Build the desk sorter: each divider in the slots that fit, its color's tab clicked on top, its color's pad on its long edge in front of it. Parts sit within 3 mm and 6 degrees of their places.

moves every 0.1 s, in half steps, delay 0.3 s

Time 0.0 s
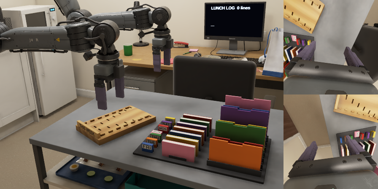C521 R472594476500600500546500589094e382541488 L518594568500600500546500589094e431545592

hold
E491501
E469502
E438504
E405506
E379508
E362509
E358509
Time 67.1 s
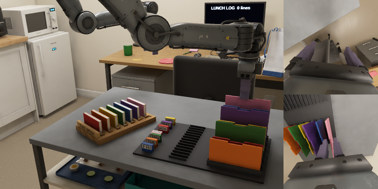C521 R585603497500600500544500590020e503537464 L508594641500600500459500591094e435545588

hold
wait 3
R500490500
R498478502
R494468506
R484466511
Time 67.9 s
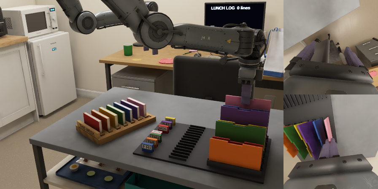C521 R585607496500600500544500590004e505536463 L508594641500600500459500591094e435545588

R461470523502502500500
R441478534502506500500
R424484545500510500500
R416482553498512500500
R412482555500512502500
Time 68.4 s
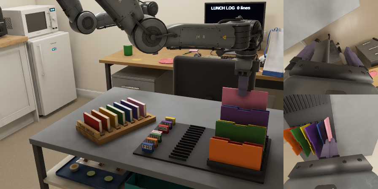C521 R581600499500600500545500589004e499540466 L508594641500600500459500591094e435545588

R410482555500512502500e435520526
R410482555500512500500e437516522
R412482555500512500500
R412484555500512500500
R412484555500512500500
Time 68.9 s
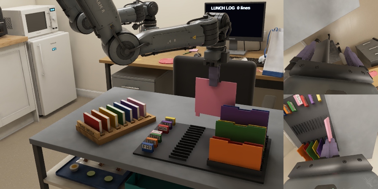C521 R558595513500600500554500584004e480548472 L508594641500600500459500591094e435545588

R410484555500512502500
R410482557500512502500
R412482557500512500500
R412484555500512500500
R412484553500512500500e478506487
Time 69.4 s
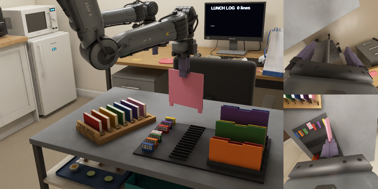C521 R533590528500600500564500577004e464551474 L508594641500600500459500591094e435545588

R410484555500512500500e486504489
R414488553500510500500
R418492551502510502500
R430500541502508502500
R447508532500504500500e504502498
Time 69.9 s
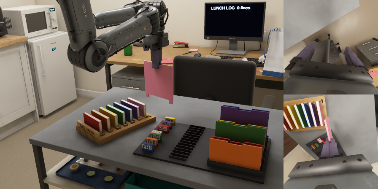C521 R508586543501600499572500569004e457552473 L508594641500600500459500591094e435545588

R469514519500502500500e508502494
R486514509
R496510504
hold
hold
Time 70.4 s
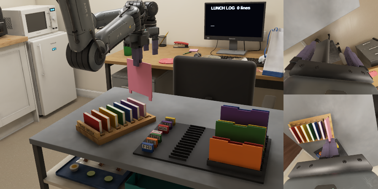C521 R492586553500600500576500564004e456553473 L508594641500600500459500591094e435545588

hold
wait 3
R500512498
R500526498
R500544498
R500556500
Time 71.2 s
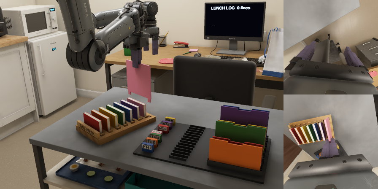C521 R491588553500600500576500564004e456553473 L508594641500600500459500591094e435545588

R500552500
R500542500
R500528500
R500520500
R500518500
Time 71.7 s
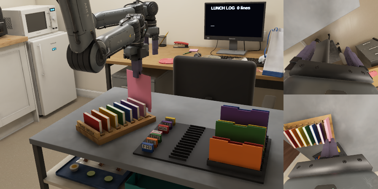C521 R491600553500600500576500564004e457553470 L508594641500600500459500591094e435545588

R500516500
R500512500
R500508500
hold
hold
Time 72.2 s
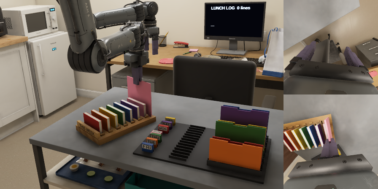C521 R491606553500600500576500564004e458553469 L508594641500600500459500591094e435545588

R500502500500500500516
hold
hold
hold
hold
hold
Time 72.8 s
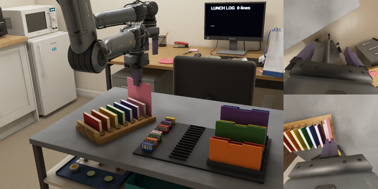C521 R491607553500600500576500564004e458553469 L508594641500600500459500591094e435545588

hold
hold
R500488500
R500474500
R504464496
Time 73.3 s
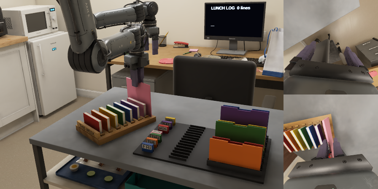C521 R491607553500600500576500564020e458553469 L508594641500600500459500591094e435545588

R512460490
R531466473500496500500
R550478458500494500500
R564488442498492500500
R575492435498488500500
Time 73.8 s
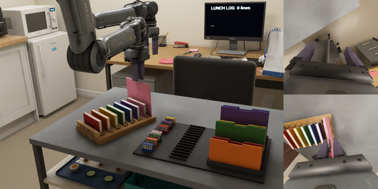C521 R492600552500600500576500564020e457553469 L508594641500600500459500591094e435545588

R581496431500488500500
R581500429500488500500e500500496
R581500429500488500500e504500500
R581498431500488500500e512500500
R581498431500488498500e520498503
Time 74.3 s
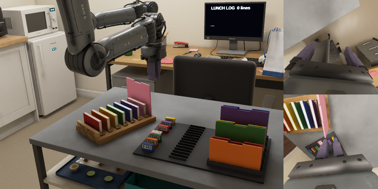C521 R510596537500600500570500571020e457554465 L508594641500600500459500591094e435545588

R581500431498488498500
R581500431498488500500
R583498431500488500500
R581498431500488500500
R581500429500488500500
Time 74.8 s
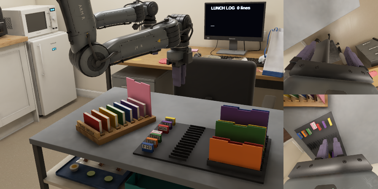C521 R532596517500600500562500579020e460554466 L508594641500600500459500591094e435545588

R581500429500488498500
R581500431500488498500
R577504433498488500500
R572508437498490500500
R560514448500492498500
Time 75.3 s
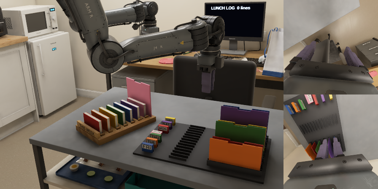C521 R555596498500600501552500585020e472551466 L508594641500600500459500591094e435545588

R546518460
R527520477500498500500
R512516488
R502510496
hold
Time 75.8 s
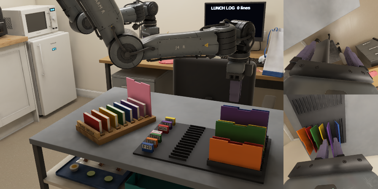C521 R572599484500600500545500590020e486547462 L508594641500600500459500591094e435545588

hold
hold
hold
R506510498
R512518496
R514528495
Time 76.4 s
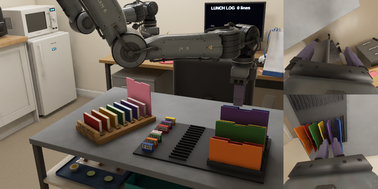C521 R574602481500600500544500590020e488547461 L508594641500600500459500591094e435545588

R510536494500500500480
R506532496
R502522500
R500510500
R498504500
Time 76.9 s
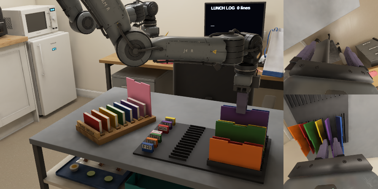C521 R577609480499600500544500590020e491546458 L508594641500600500459500591094e435545588

hold
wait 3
R500490500
R498478500
R492468506
R481466515
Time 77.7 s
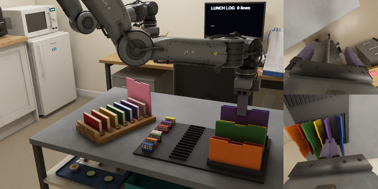C521 R577610480500600500544500590004e492545458 L508594641500600500459500591094e435545588

R459470530500504500500
R438476542500506500500
R422480553500508500500
R414478559500512500500
R410478559500512500500e431516519
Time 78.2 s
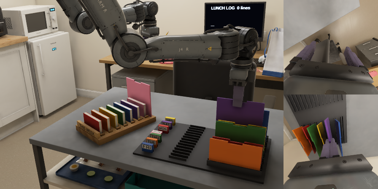C521 R572603484500600500545500589004e486548461 L508594641500600500459500591094e435545588

R408480557500512502500
R408478557500512502500
R408476557500512500500
R408476555500512500500
R408478555500512502500
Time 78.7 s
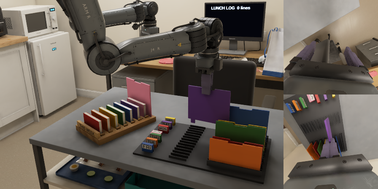C521 R551597497501600500553500585004e467553465 L508594641500600500459500591094e435545588

R408478557500512502500
R408478559500512500500
R412482559500512500500
R414484563500512502500e476500499
R415486569500512502500e486500507
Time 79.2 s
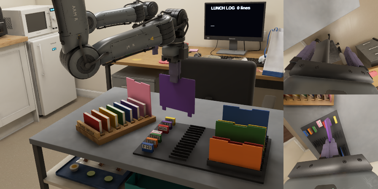C521 R523590514500600500564500577004e452554464 L508594641500600500459500591094e435545588

R417490573502512500500e496500508
R423496573500512500500e504498510
R429502571500510500500e509498518
R442510562500508500500
R456516548
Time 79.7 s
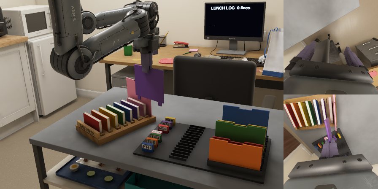C521 R501586530500600500571500570004e447554463 L508594641500600500459500591094e435545588

R475518529502502500500
R489518514
R498512504
hold
hold
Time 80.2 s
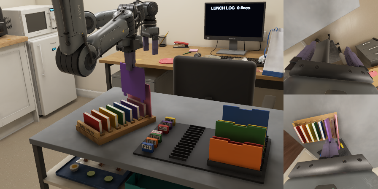C521 R485589547500600500577500564004e450554466 L508594641500600500459500591094e435545588

hold
hold
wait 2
R498512500
R498528500
R500546500
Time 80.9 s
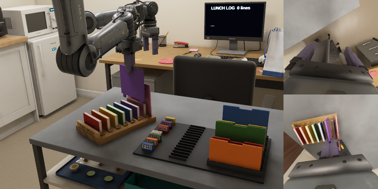C521 R484591548500600500577500564004e450554466 L508594641500600500459500591094e435545588

R502556500
R500552498
R500540498
R500528500
R500520500
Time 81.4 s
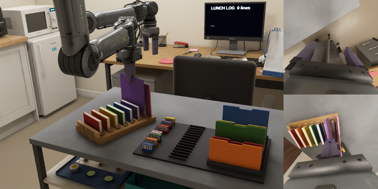C521 R484601547500600500577500564004e452554464 L508594641500600500459500591094e435545588

R500516500
R500518500
R500514500
R500508500
hold
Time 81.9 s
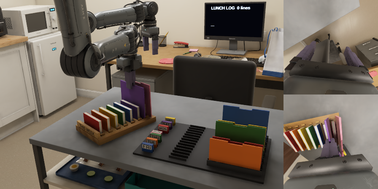C521 R484608547500600500577500564004e454555462 L508594641500600500459500591094e435545588

hold
hold
hold
R500502500500500500516
hold
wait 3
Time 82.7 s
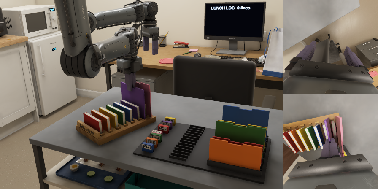C521 R484610548500600501577500564004e454555462 L508594641500600500459500591094e435545588

hold
hold
hold
hold
hold
R500488500
